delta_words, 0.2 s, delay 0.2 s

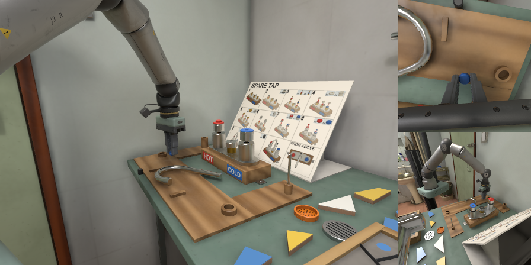R -104 237 749, 0 100 0, -67 0 75, 19. Base. Camera 285, -1 23 97, 100 4 0

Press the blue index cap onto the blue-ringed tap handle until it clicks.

R right 44 up 58 near 21 tipaway 0 close 9 B500500500
